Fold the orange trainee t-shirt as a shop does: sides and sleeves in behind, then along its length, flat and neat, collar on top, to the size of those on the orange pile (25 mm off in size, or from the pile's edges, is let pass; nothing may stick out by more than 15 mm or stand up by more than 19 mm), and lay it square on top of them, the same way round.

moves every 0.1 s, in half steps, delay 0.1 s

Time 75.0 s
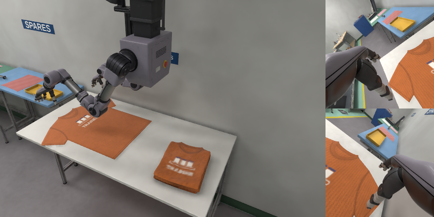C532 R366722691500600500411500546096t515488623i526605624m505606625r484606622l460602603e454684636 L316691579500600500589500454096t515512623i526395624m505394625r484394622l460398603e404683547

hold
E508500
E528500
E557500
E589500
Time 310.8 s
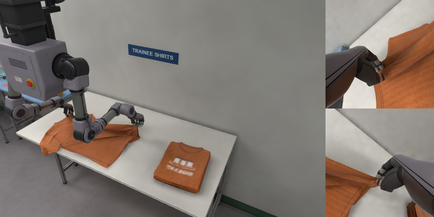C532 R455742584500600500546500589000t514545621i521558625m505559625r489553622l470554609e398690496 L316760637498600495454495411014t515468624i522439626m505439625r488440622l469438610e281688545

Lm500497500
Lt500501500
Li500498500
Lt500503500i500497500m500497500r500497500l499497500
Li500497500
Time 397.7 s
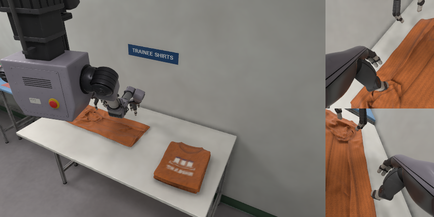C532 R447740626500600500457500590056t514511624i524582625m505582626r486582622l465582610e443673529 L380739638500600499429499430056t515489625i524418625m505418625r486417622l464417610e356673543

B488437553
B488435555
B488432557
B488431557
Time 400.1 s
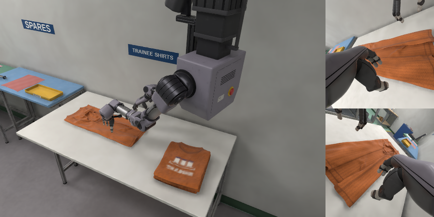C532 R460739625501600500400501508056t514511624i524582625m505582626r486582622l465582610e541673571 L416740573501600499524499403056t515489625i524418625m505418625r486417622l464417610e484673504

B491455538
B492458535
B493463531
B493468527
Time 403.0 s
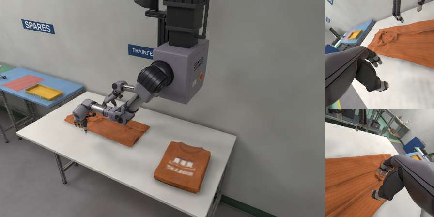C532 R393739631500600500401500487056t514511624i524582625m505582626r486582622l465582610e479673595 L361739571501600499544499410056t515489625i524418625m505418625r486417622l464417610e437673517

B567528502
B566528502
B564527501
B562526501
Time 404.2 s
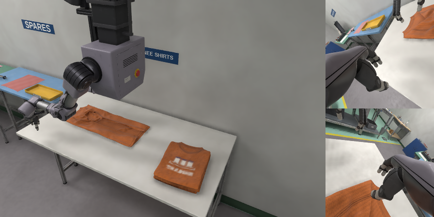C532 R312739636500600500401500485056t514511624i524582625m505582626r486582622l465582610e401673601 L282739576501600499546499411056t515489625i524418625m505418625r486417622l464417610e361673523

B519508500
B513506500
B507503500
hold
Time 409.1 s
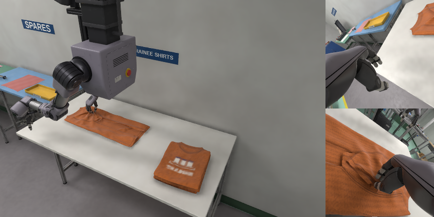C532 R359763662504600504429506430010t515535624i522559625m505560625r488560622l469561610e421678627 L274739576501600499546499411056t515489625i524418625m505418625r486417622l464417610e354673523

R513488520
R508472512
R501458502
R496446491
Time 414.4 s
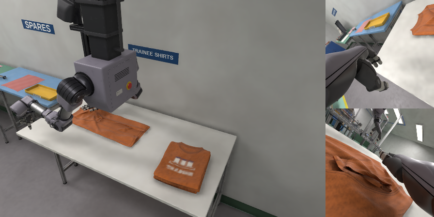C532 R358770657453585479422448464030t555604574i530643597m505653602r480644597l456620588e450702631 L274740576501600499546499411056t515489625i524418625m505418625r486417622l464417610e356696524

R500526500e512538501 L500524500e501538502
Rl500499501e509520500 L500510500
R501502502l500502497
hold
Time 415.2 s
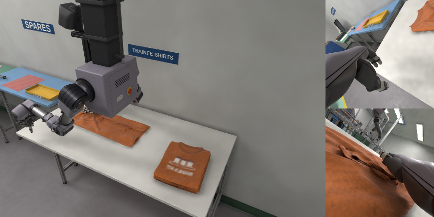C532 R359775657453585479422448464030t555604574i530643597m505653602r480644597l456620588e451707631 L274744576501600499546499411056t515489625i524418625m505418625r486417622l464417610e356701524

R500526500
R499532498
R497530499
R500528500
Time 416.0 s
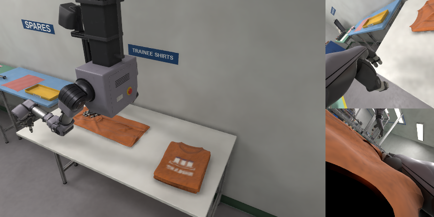C532 R358784657452585479422448464030t556604574i530643597m505653602r480645597l456620588e441707632 L274744576501600499546499411056t515489625i524418625m505418625r486417622l464417610e356701524

R504518494l500502497
R504516494t499500501
R504514494l499504495
R506512493l499503495
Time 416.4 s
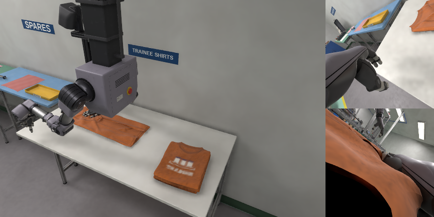C532 R358784658454586479422449464030t557604573i530643597m505653602r480645597l456620588e441707632 L274745576501600499546499411056t515489625i524418625m505418625r486417622l464417610e356701524

R504512494t498500502
Rl500499500
hold
Rl500499501
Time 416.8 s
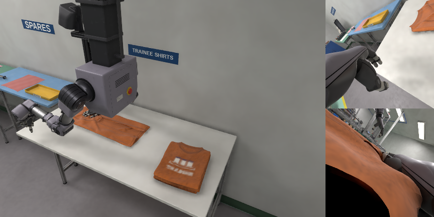C532 R358784658454586479422449464030t556604575i530643597m505653602r480645597l456619589e442707632 L274745576501600499546499411056t515489625i524418625m505418625r486417622l464417610e356701524

R502514495499500503500l499504495
Rl499504494
Rl499504494
Rt498501500l500500499
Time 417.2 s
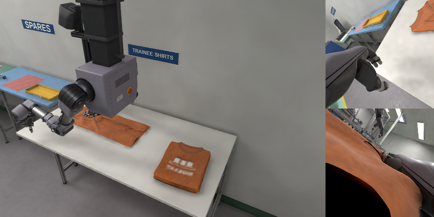C532 R358784658453586479422449464030t556604575i530643597m505653602r480644597l456620588e441707632 L274744576501600499546499411056t515489625i524418625m505418625r486417622l464417610e356701524

Rl500499500
Rt499501500l500499501
Rt498501500l499503496
Rt497501500l499504494
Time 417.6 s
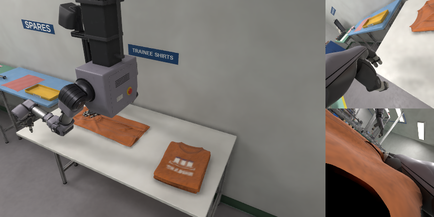C532 R358784658453586479422449464030t556604574i530643597m505653602r480644597l456619589e441707632 L274744576501600499546499411056t515489625i524418625m505418625r486417622l464417610e356701524

R504512494t495502500l499504494
R504506494t497501501l499504494 L501494497
R504494494t500500501l500499500e492482501 L501482497e500482500
R502476495e490464502 L502468499e500464500
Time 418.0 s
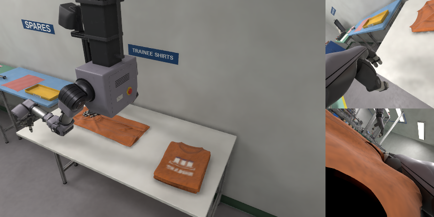C532 R358783657454586479422449464029t553605575i530643597m505653602r480644597l456621587e442706632 L274743576501600499546499411056t515489625i524418625m505418625r486417622l464417610e356700524

R500458496t502499500e500456500 L498454501e500456500
R500446500t501500500l499503495e513458499 L498448501e498456501
R501450502t496502500e511460500 L500452500e500458500
R500458500t497501500e502460499 L502460499e500460500
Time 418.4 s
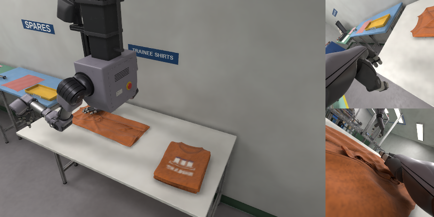C532 R358773657453585479422448464029t555604575i530643597m505653602r480644597l456619589e443697632 L274732576501600499546499411056t515489625i524418625m505418625r486417622l464417610e356690525

R499464498t499501500e496460500 L500464500e500460500
R499462498t498501500e496458500 L500462500e500458500
R500460500t501500500e500458500 L500460500e500458500
R500462500t502499500e498460501 L500464500e500460500
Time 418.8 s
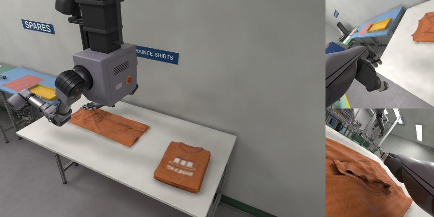C532 R358764657452585479422448464029t553605575i530643597m505653602r480644597l456620588e442688632 L274723576501600499546499411056t515489625i524418625m505418625r486417622l464417610e356682525

R502470499e487458501 L500470500e499460498
R500486500t503499500e486470502 L500486500e501472497
Rt499501500
R500500500t501500500
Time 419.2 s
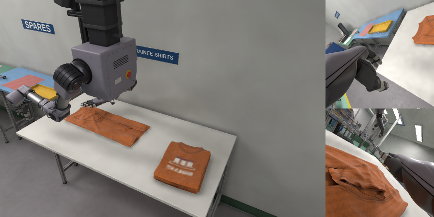C532 R358761657452585479422448465030t556604575i530643597m505653602r480644597l456620588e440682632 L274720576501600499546499411056t515489625i524418625m505418625r486417622l464417610e356676524

hold
hold
Rt501500500 L500498500
Rt508495502i500497504m500499501
Rt521475515i498487514m500490509r500496505
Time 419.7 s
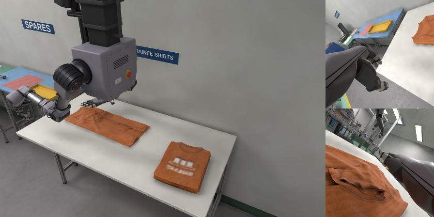C532 R358761657453585478422448464030t557603575i530643597m505653602r480644597l456620588e440682632 L274719576501600499546499411056t515489625i524418625m505418625r486417622l464417610e356676524

Rt518445534i497478520m500474518r502486513l500498502
Rt490419546i497471521m500469518r502478518l502492508
Rt445409536m500471513r503473517l503489510
Rt442434517i498484508m500481507l503487510
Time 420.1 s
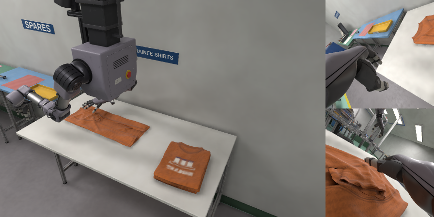C532 R358761657453585479422448464067t569539615i527617619m505625621r482627613l458614594e440682632 L274719576501600499546499411056t515489625i524418625m505418625r486417622l464417610e356676524

Rt464468503m500485503r502485506
Rt485482496r501491503l501495503
Rt486485495
Rt487490497i500498501m500498500r500496501l500499501
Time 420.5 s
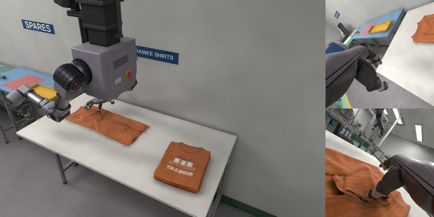C532 R358760657453585478422448465095t523496626i526606624m505607625r484608621l461600604e441682632 L274719576501600499546499411056t515489625i524418625m505418625r486417622l464417610e356676524

R501498497505504496500t493496499m500499500r500495500 L500508500
R499486494510510489500t498504501i500497501m500499500r501494500l500499501 L500516500
R492472488512514484500t501501500r500499500l500501500 L502524499
R482460488514516478500t501503500i500495501m500496500r500498500l500498501 L500526500
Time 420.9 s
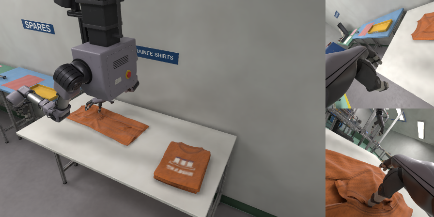C532 R358758657458589485417455466096t514494625i526604625m505605625r484602622l461599605e449685627 L274722576501600499546499411056t515489625i524418625m505418625r486417622l464417610e356676524

R475456487514518476500t501502499i500495500m500495500r500496500l501497502 L498528501501498502500
R469456485512518477500t500503500i500496500m500495500l501498501 L498530501
R465460485509516476500t500504500i500496500m500495500r500495500l501497502 L502530499
R461468487507514477500t500504500i500495500m500495500r500495500l501497501 L500526500
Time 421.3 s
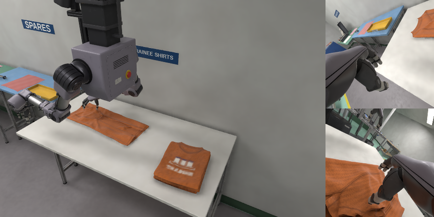C532 R353749654473596497407474474087t515497624i525598626m505600625r485598621l462595607e449689616 L274728576501600499546499411056t515489625i524418625m505418625r486417622l464417610e356677524

R454474485507512482500t500504500m500495500r501495500l501496502 L498522501
R449480479503510483500t500504500i500496500m500495500r501495500l501498501 L500522500
R441482476502508484500t500505500i500496500m500495500r501495500l501496502 L500522500
R434484475501508487500i500496500m500495500r500495500l501495501 L500520500
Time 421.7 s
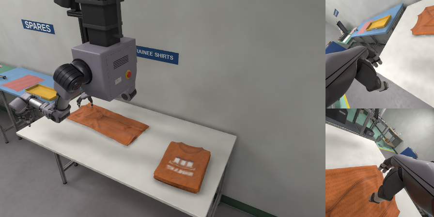C532 R343744651487599502402488482077t515502624i525592626m505594625r485592621l462592608e435691608 L274733576500600499546499411056t515489625i524418625m505418625r486417622l464417610e356677523

R424486472499506487500t500504500i500496500m500495500r500495500l501497501 L500518500
R422490471499504487500t500504500i500496500m500495500r500496500l501497500 L500516500
R417490471500504491500t500504500i500496500m500495500r500497500l501497500 L500514500
R419490470499502494500t500504500i500498500m500499500r500497500l501496500 L498510501
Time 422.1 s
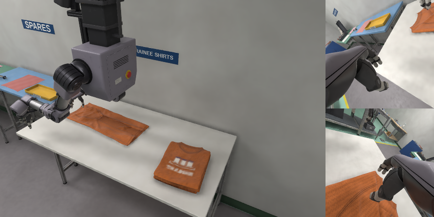C532 R327741645497600501401497486066t515507624i524587626m505588625r486586621l464586609e415687603 L274737576500600499546499411056t515489625i524418625m505418625r486417622l464417610e356676523

R422494471498500495500t500514500i500493500m500496500 L500510500
R427496473t500501500i500498500m500498500r500498500l500498500 L500506500
R434496475500498500500t500501500m500499500r500498500
R445498479t500496500i500500499m500498500 L502502499
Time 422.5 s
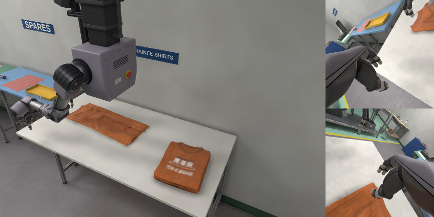C532 R311740639500600500401500486054t515514625i524582626m505584625r486584621l464583609e400679601 L273739576500600499546499411056t515489625i524418625m505418625r486417622l464417610e355676523

R465500489i500499500 L500502500
R485500496
R499500498500500500500
hold
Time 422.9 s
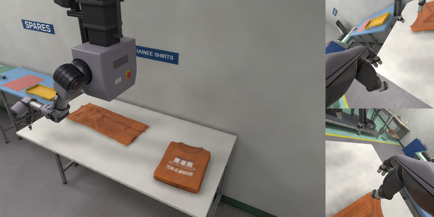C532 R304740636500600500401500486056t515512625i524582625m505583625r486582621l465582609e395676601 L274739576500600499546499411056t515489625i524418625m505418625r486417622l464417610e355676523

hold
B497499500
B492497500
B485494500
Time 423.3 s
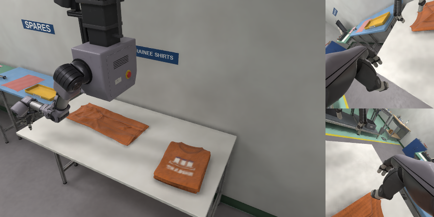C532 R305740636500600500401500486056t515512625i524582626m505583625r486582621l465582609e397677601 L274739576500600499546500411056t515489625i524418625m505418625r486417622l464417610e357676523

B478491499
B472488499
B466486499
B461484499
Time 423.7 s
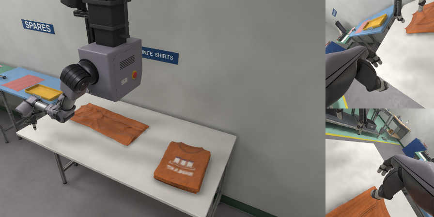C532 R317740636500600500401500486056t515512625i524582626m505583625r486582621l465582609e410677600 L285739576500600499546499411056t515489625i524418625m505418625r486417622l464417610e369676522

B455481498
B450479498
B446478499
B442476499
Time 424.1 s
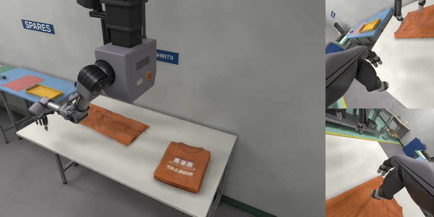C532 R339740635500600500401500486056t515512625i524582626m505583625r486582621l465582609e433677599 L307739575500600499546499411056t515489625i524418625m505418625r486417622l464417610e392676521

B438475498
B437474498
B434473498
B434473498
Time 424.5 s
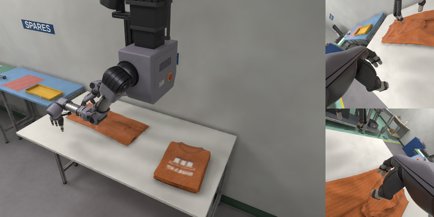C532 R368740632500600500401500487056t515512625i524582626m505583625r486582621l465582609e463677596 L336739573500600499545499411056t515489625i524418625m505418625r486417622l464417610e421676518

B434472498
B433472498
B434473498
B435473498
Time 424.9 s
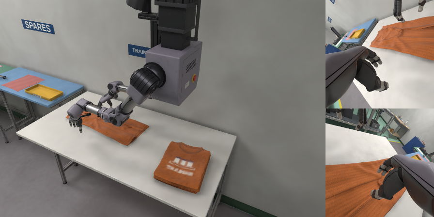C532 R400740631500600500401500487056t515512625i524582626m505583625r486582621l465582609e494677593 L368739571500600499545499411056t515489625i524418625m505418625r486417622l464417610e452676516

B437474498
B440475498
B444477498
B449479499
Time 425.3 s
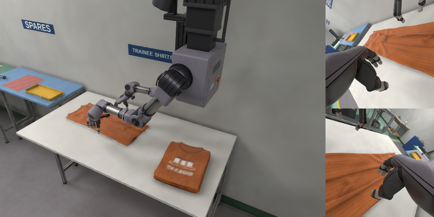C532 R430740628500600500401500488056t515512625i524582626m505583625r486582621l465582609e523677591 L398739569500600499544499410056t515489625i524418625m505418625r486417622l464417610e481676514

B454481499
B458483499
B463485498
B469487499
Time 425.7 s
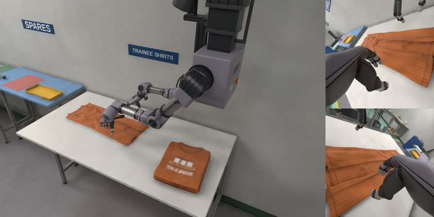C532 R451740626500600500401500488056t515512625i524582626m505583625r486582621l465582609e543677589 L419739567500600499544499410056t515489625i524418625m505418625r486417622l464417610e501676512

B475489499
B482492500
B489496500
B495498500
